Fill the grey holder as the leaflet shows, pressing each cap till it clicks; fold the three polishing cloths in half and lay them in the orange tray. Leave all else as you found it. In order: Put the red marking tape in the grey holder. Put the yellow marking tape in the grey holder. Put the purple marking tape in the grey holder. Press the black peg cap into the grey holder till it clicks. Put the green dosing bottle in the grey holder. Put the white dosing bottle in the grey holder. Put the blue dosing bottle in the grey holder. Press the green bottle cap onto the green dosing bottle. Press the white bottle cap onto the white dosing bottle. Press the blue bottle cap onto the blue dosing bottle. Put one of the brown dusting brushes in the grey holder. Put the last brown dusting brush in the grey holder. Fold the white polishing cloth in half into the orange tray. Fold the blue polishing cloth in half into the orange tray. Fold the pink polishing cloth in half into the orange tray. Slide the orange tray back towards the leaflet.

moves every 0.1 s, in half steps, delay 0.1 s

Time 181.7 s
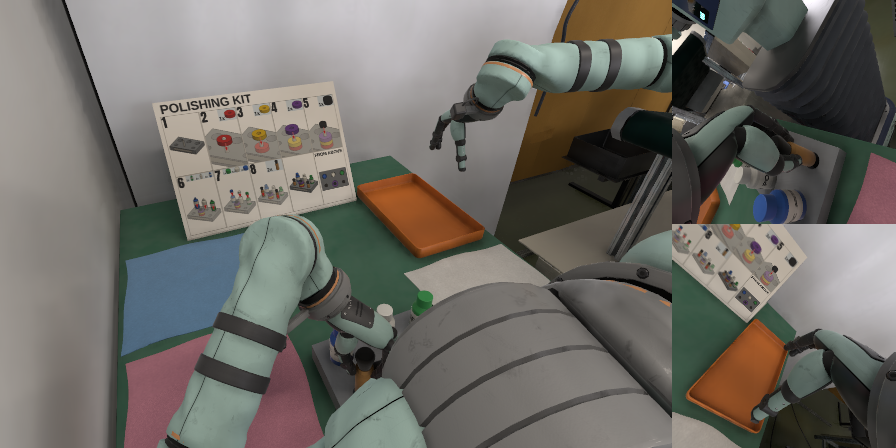C535 R554579419500600500470500595081t513490603i518589604m503590605e636530387 L510608323500600500401500511017t513478604i517449605m504448605e469596267

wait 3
L502498499
L502500499
L502500499
L500502500
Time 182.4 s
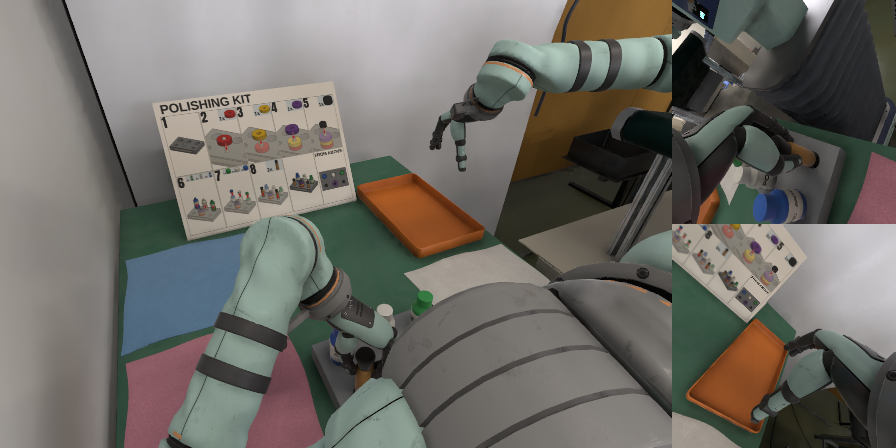C535 R554579419500600500470500595081t513490603i518589604m503590605e636530387 L510608323500600500401500511017t513478604i517449605m504448605e469596267

L500504500
L502506499
L503508498
L503508498
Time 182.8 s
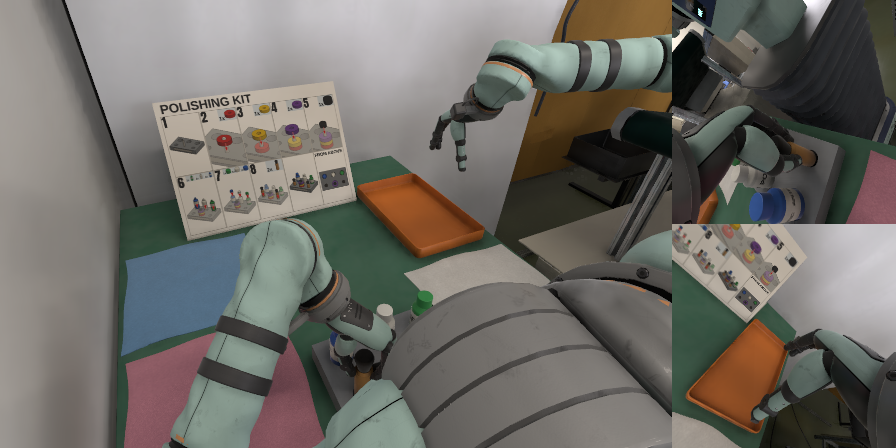C535 R554579419500600500470500595081t513490603i518589604m503590605e636530387 L510610323500600500401500511017t513478604i517449605m504448605e470597266

L502508499
L502510499
L502512499e514514500
L502510499e514512500
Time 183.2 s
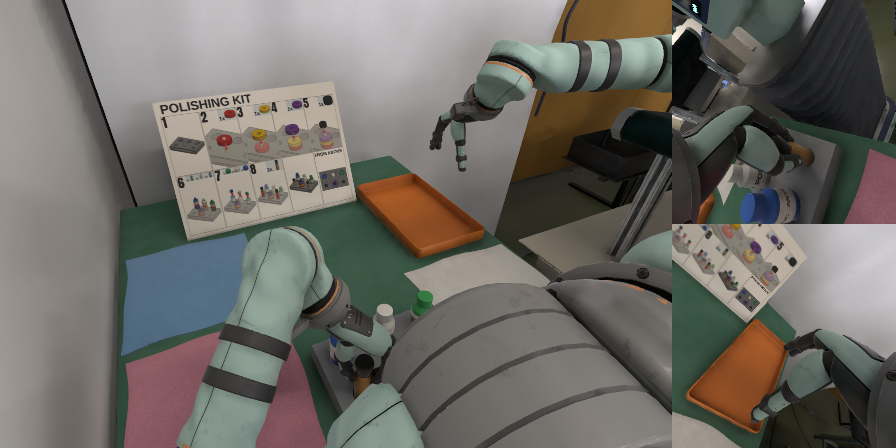C535 R554579419500600500470500595081t513490603i518589604m503590605e636530387 L510613323500600500401500511017t513478604i517449605m504448605e472599265

L502508499
L502506499
L502504499
L502502499
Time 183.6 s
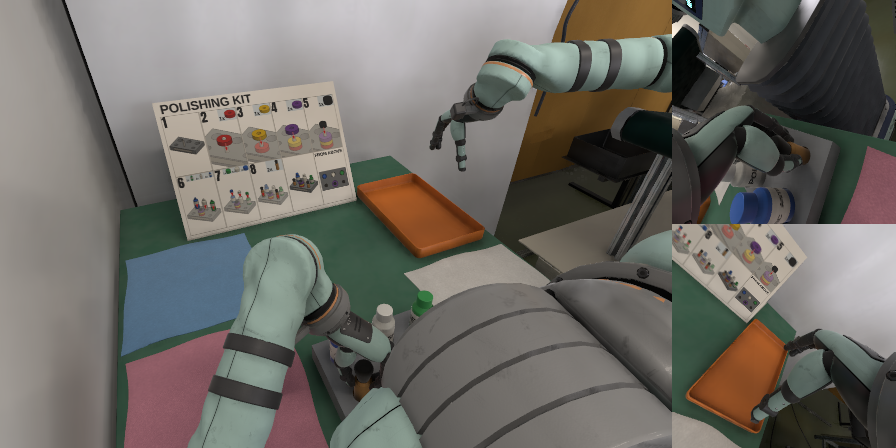C535 R554579419500600500470500595081t513490603i518589604m503590605e636530387 L510615323500600500401500511017t513478604i517449605m504448605e474601264

hold
hold
Lt500491498i500506498m500503499
Lt500497500i500502500m500501500
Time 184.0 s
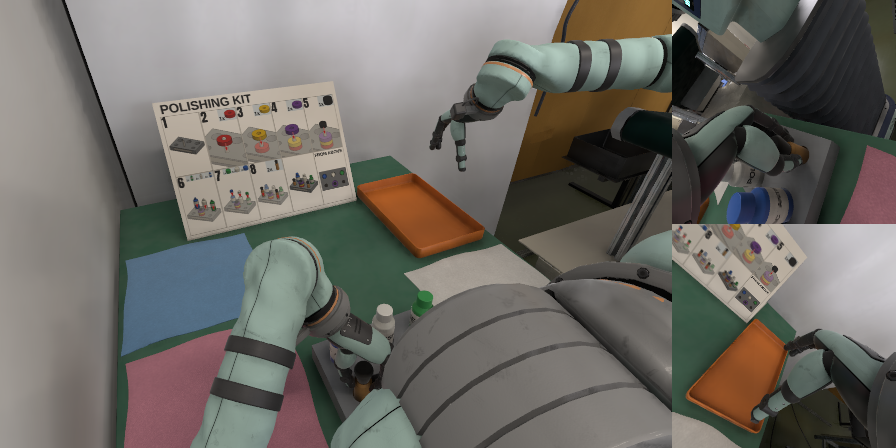C535 R554579419500600500470500595081t513490603i518589604m503590605e636530387 L510616323500600500401500511017t513478604i518449605m503447605e474601264

Lt500501500i500499500m500499500
Lt500501500i500499500m500499500
Lt500502500i500498500m500498500
Lt500502500i500497500m500497500
Lt500505500i500493500m500493500
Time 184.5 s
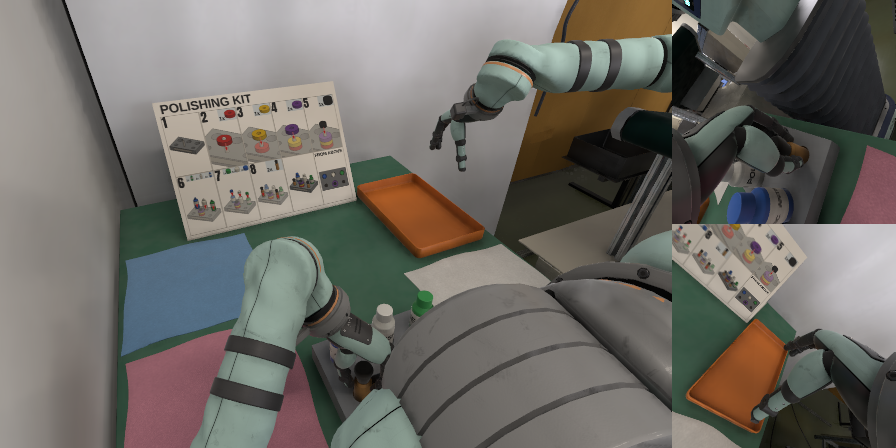C535 R554579419500600500470500595081t513490603i518589604m503590605e636530387 L510616323500600500401500511022t513480605i518446606m503445606e474601264

Lt500509500i500488500m500489500
Lt500506500
hold
hold
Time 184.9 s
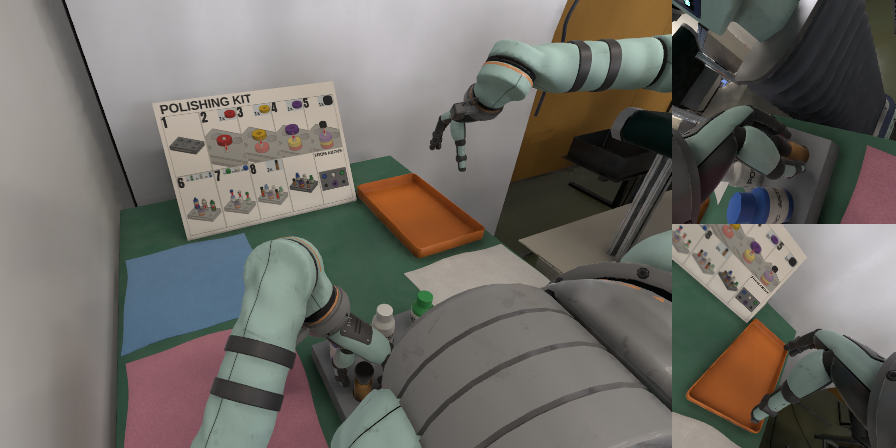C535 R554579419500600500470500595081t513490603i518589604m503590605e636530387 L510616323500600500401500511040t513487605i518434606m503434606e474601264

hold
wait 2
Rt500505501i500495501m500494500 L502492499
Rt500511501i500489501m500489500 L502484499
Rt500511501i500488501m500488500 L502472499
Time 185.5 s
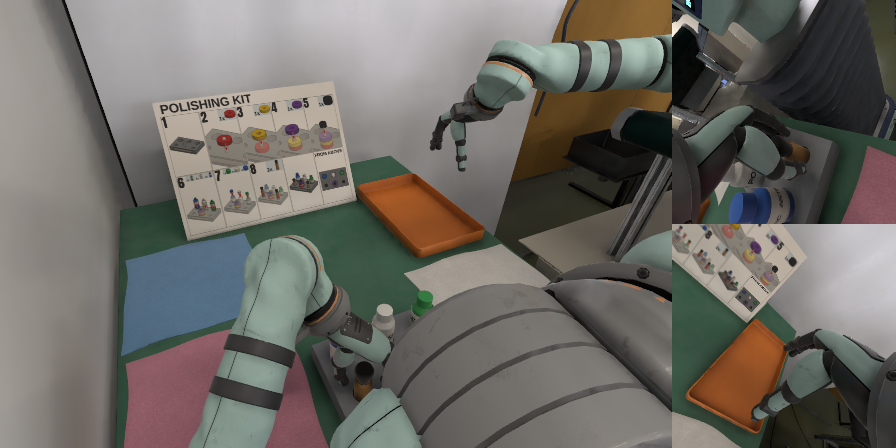C535 R554579419500600500470500595072t513497605i518581606m503582605e636530387 L510614323500600500401500511041t513487605i518434606m503434606e473600265

Rt500512500i500489500m500488500 L502460499
R502494499t500511500i500489500m500488500 L503446498e467472523
Rt500511500i500490500m500489500 L502436499e463466531
R503494498i500496500m500497500 L503426500e456454535
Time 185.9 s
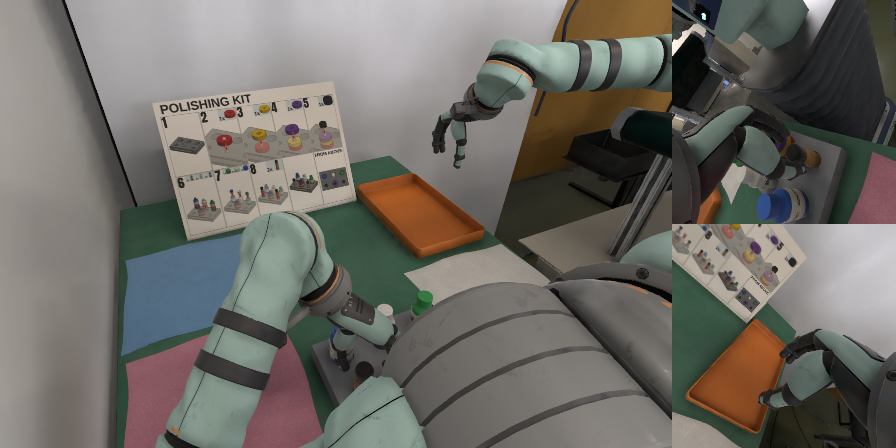C535 R554578419500600500470500595048t513509605i518569606m503569605e636530387 L510603323499600500401499511041t513487605i518434606m503434606e466594269

R504494495t500501500m500499500 L503420505e457448540
R504494488500502500500t500501500i500498500m500499500 L507434517499490498500e474462543
R507492478500504500500t501511499i500491499m500495499 L513458532499480498500
R508490470500506500500t500501500i500498500m500498500 L518476546500472500500
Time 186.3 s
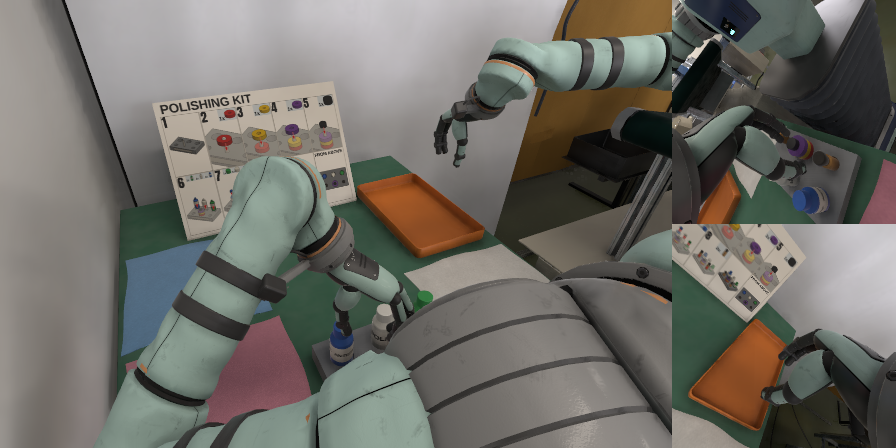C535 R555577417500600500471500596040t513513605i518565605m503567605e636529387 L511590328500600500400500503041t513487605i518434606m503434606e460585278

R509490467500508500500t500505499i500497499m500497499 L519488555500468500500
R509490464500508500500t499496500i500503500m500501500 L520494559502466499500
R509490464500506500500 L522494563502464499500e525520546
R508490463500506500500 L521494561502464499500e526518548
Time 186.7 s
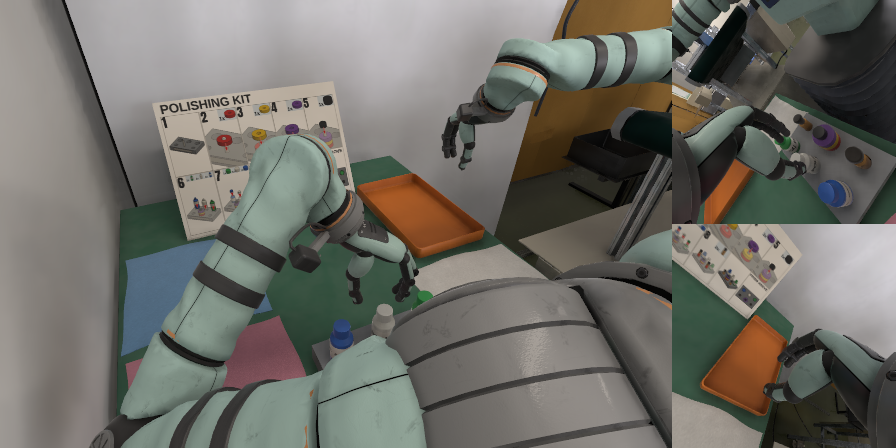C535 R556576409500600500477500597038t513514604i518564605m503565605e637526386 L515589341500600499403500478041t513487605i518434606m503434606e463587289

R508490463500508500500 L521496561503464500500e525514546
R508490463500508500500 L519496562503464500500e525510546
R508490463498506501500 L521494561503464500500e527508545
R511490463497506500500e495472493 L521496561501464502500e528506544
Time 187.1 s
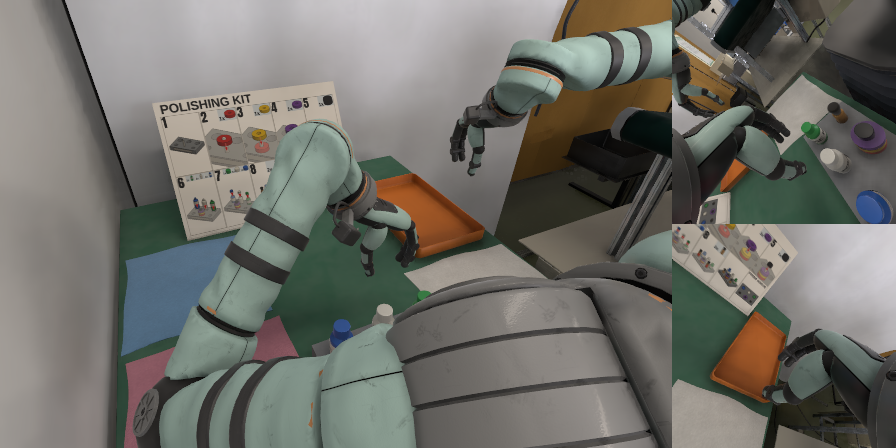C535 R558574401500600500482500598040t512513604i518565605m503566605e637523386 L520588355500600499412500452041t513487605i518434606m503434606e467589299

R511490463499508498500 L521496561500464500500e529506545
R508490463500508500500 L521494561502464499500
R506490464500508500500 L521496561503464500500
R507490465500506500500 L520494559503466500500
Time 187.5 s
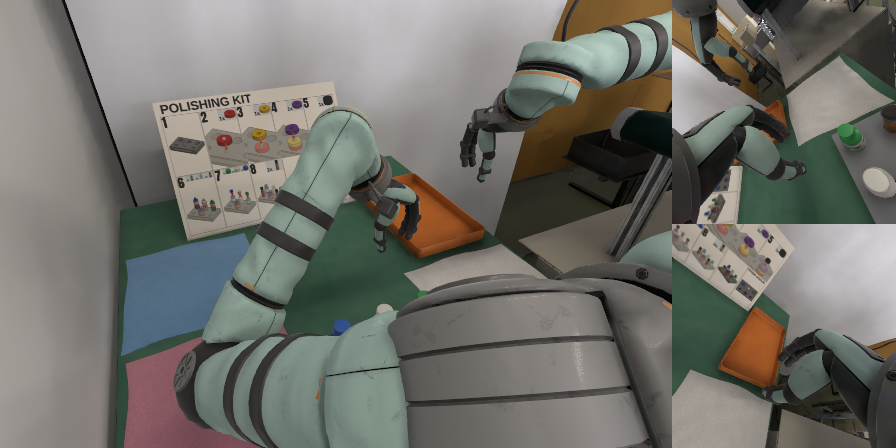C535 R559573393500600500489500599040t512513604i518565605m503566605e635518384 L524587371500600499431499428041t513487605i518434606m503434606e473589309

R509490467500506500500 L519494555503468500500e532502539
R508490470500506500500 L517496549503472500500e533502533
R507492471499506498500 L515496543503474500500e528500529
R506494477499504498500 L514496537501478502500e523498526
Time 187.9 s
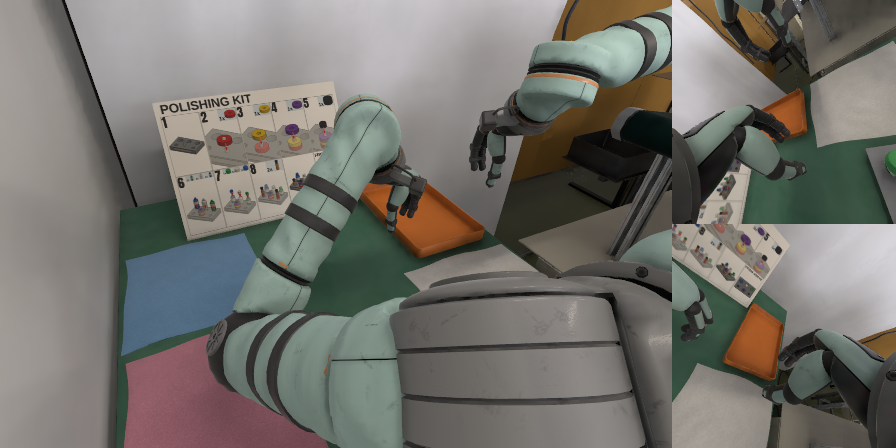C535 R561571386500600500493500600040t512513604i518565605m503566605e634515384 L528587382500600499447500415041t513487605i518434606m503434606e479588316

R503494480500504500500 L512498531501482502500e521498522
R504494485 L507496524503484500500e517500517
R504494488498502501500 L507496517502488499500
R503494490 L505496511500492500500
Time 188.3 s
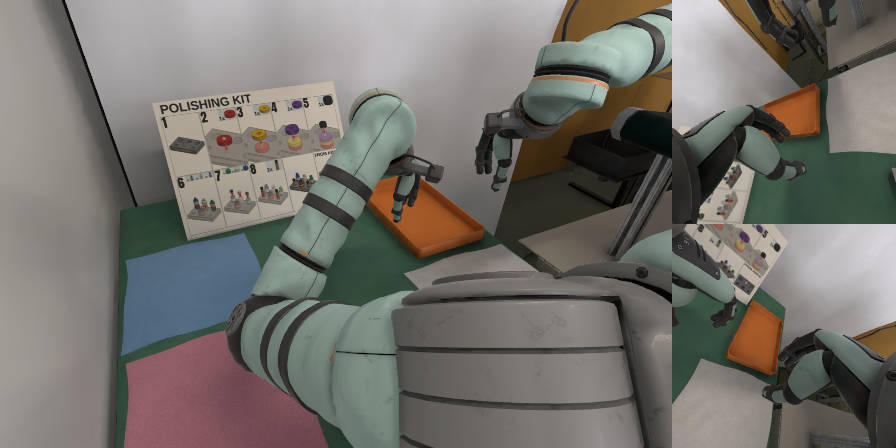C535 R561571384500600500495500600040t512513604i518565605m503566605e633514383 L529587387500600500456500410041t513487605i518434606m503434606e482587321

R501496492500502500500 L503496508501494502500
hold
hold
hold
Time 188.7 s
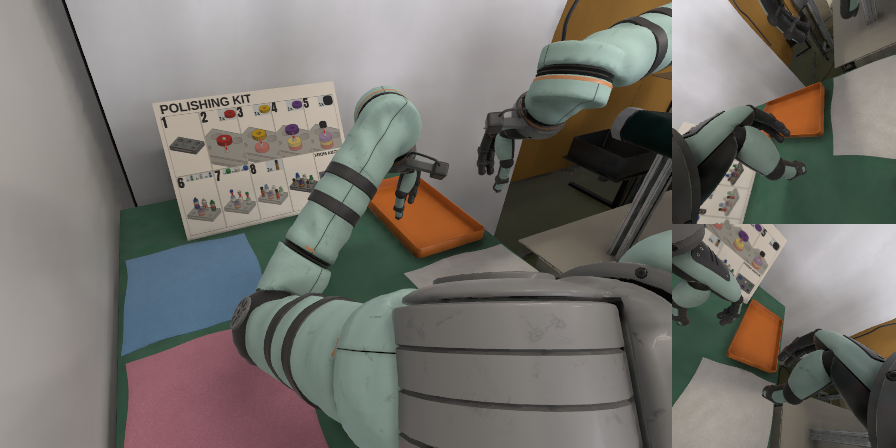C535 R561571383500600500496500600040t512513604i518565605m503566605e632514383 L529587388500600500458500409041t513487605i518434606m503434606e483587321

hold
hold
R503494498
hold
hold
R500498497
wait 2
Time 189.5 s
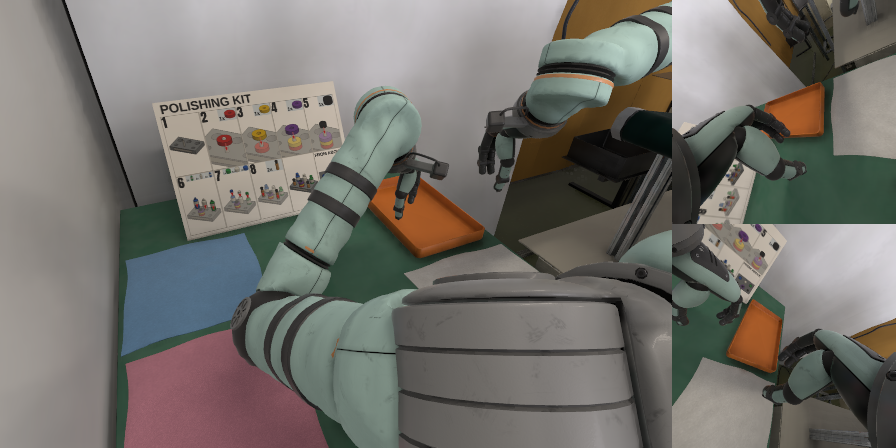C535 R562570383500600500496500600040t512513604i518565605m503566605e632513383 L529587388500600500458500409041t513487605i518434606m503434606e483587321

Re498470490
Re494440477
Re492432471
Re486432466
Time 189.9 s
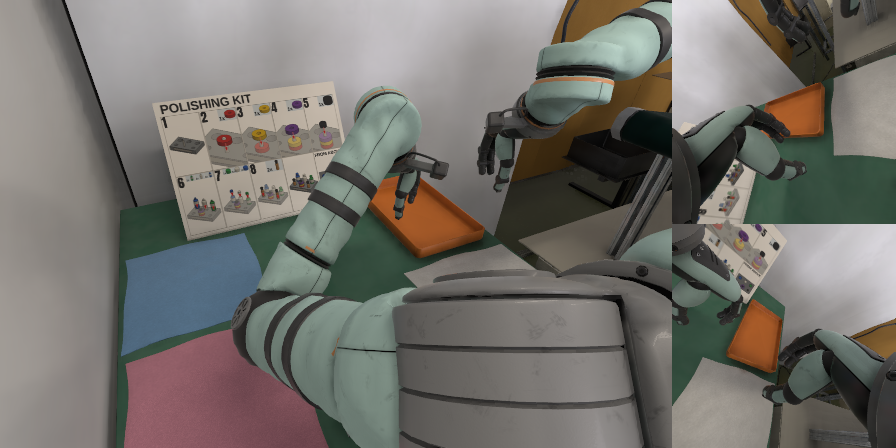C535 R562570383500600500496500600040t512513604i518565605m503566605e631503379 L529587388500600500458500409041t513487605i518434606m503434606e483587321

R500496497e480432461
Re482444464
hold
hold
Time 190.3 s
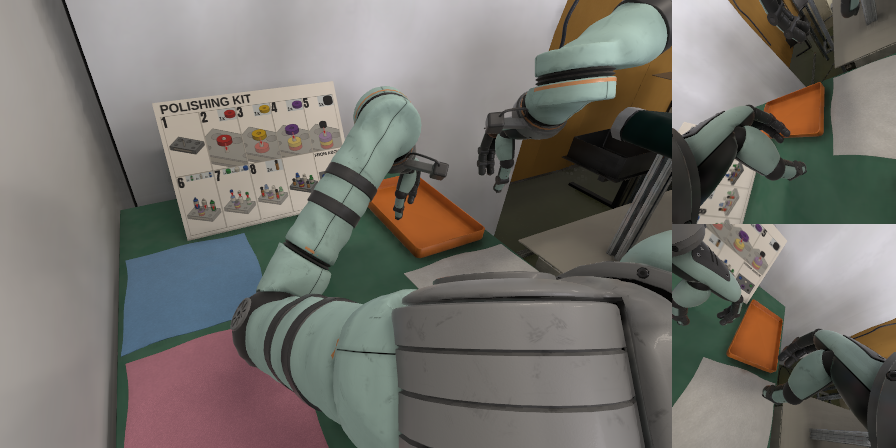C535 R561570383500600500496500600040t512513604i518565605m503566605e628492372 L529587388500600500458500409041t513487605i518434606m503434606e483587321

hold
Le491492501
L503496498e460462499
Le436432499
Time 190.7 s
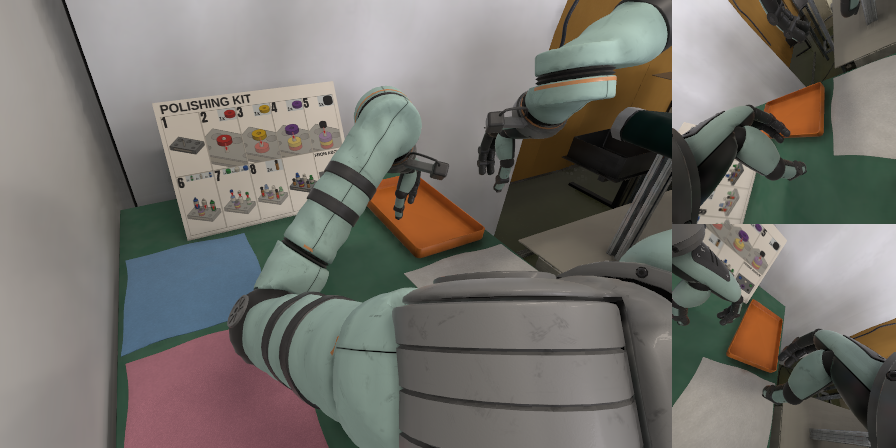C535 R562570383500600500496500600040t512513604i518565605m503566605e628492372 L530587388499600500458500409041t513487605i518434606m503434606e479583321

Le433418498
Le440412498
Le450408498
Le461408500
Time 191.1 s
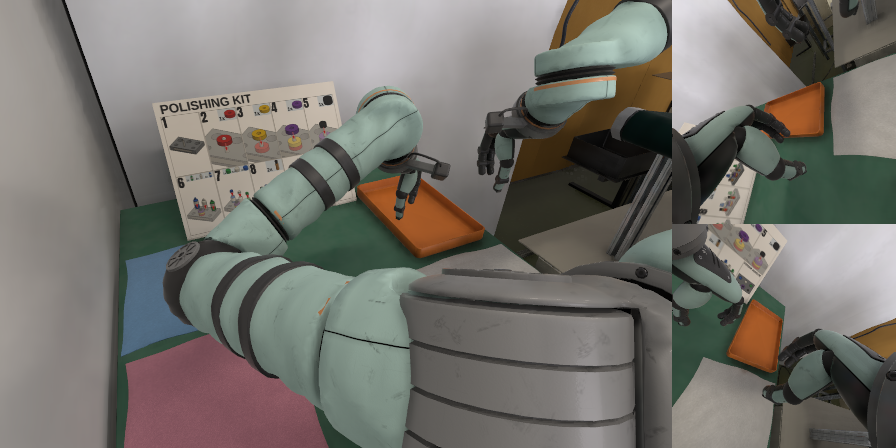C535 R561570383500600500496500600040t512513604i518565605m503566605e628492372 L530587388499600500458500409041t513487605i518434606m503434606e466563321

L500498497e473416500
Le487450499
hold
hold
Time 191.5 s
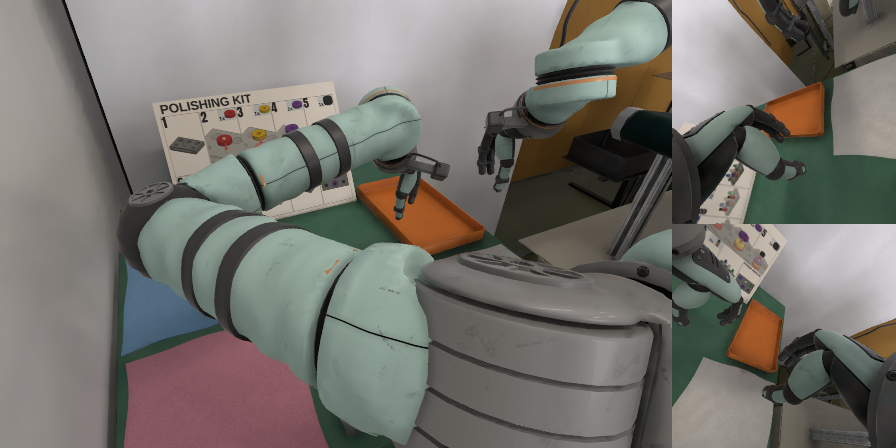C535 R562570383500600500496500600040t512513604i518565605m503566605e628491372 L529587388499600500458500409041t513487605i518434606m503434606e462552321

hold
B500500499
L502496499 B499501491
B497503476
B495505460
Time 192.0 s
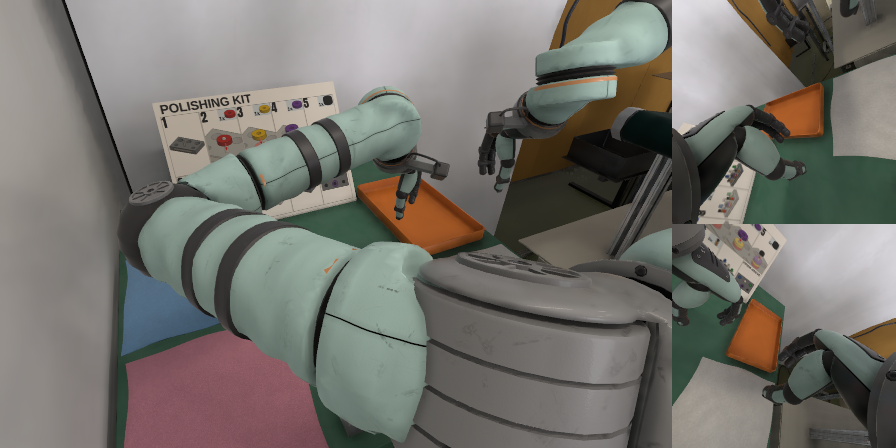C535 R563570383500600500498500600040t512513604i518565605m503566605e631491370 L531587389500600500456500410041t513487605i518434606m503434606e463552324

B494506447
B493507439
B492507435
B493507436
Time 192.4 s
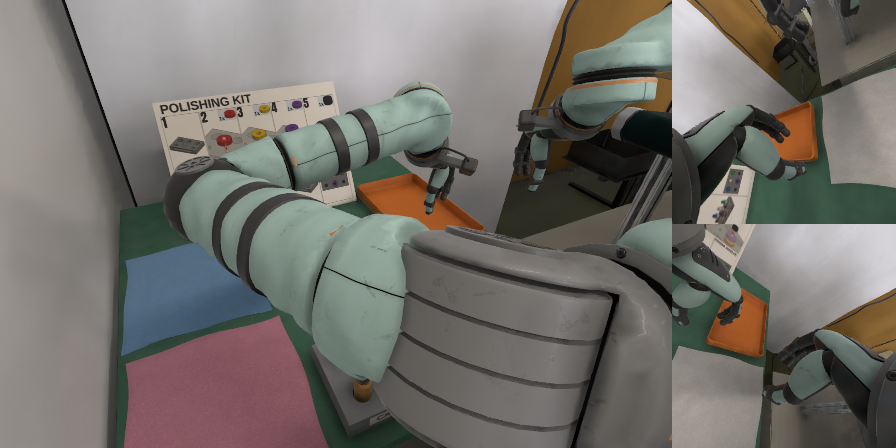C535 R580570381500600500515500599040t512513604i518565605m503566605e645491356 L549587392500600500442500419041t513487605i518434606m503434606e472552341

B494507442
B494506452
B496504467
B498502484
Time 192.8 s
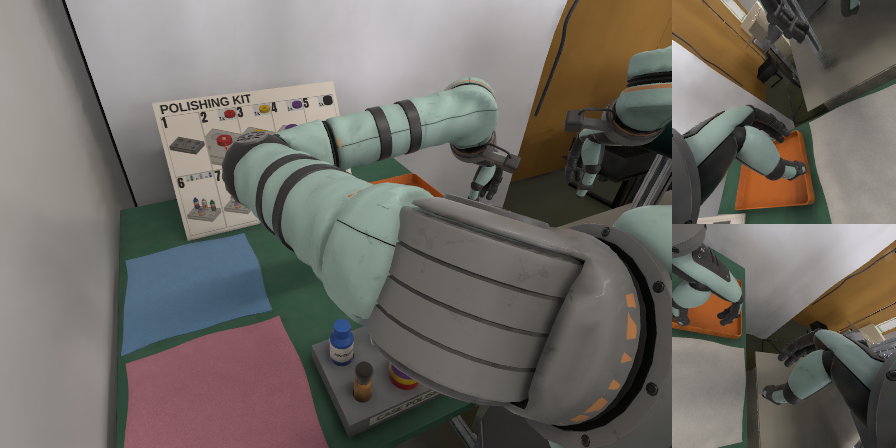C535 R595570377500600500531500595040t512513604i518565605m503566605e654492343 L566587393500600500429500429041t513487605i518434606m503434606e481552354

hold
hold
hold
hold
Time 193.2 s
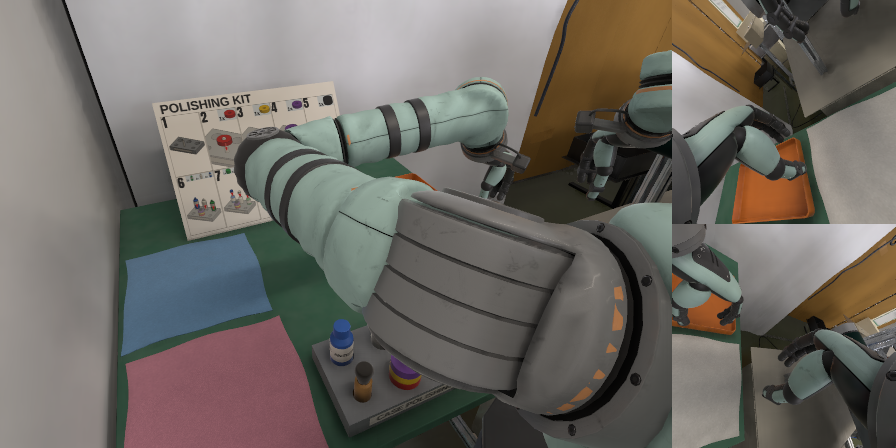C535 R596570376500600500533500595040t512513604i518565605m503566605e654492342 L568587393500600500428500431041t513487605i518434606m503434606e481552355

R500500493500502500500t500499500i500501500 L500498497
R496506488500506500500
R492514481500510500500i500501500 L502502499
R488520476500512500500i500501500 L502504499
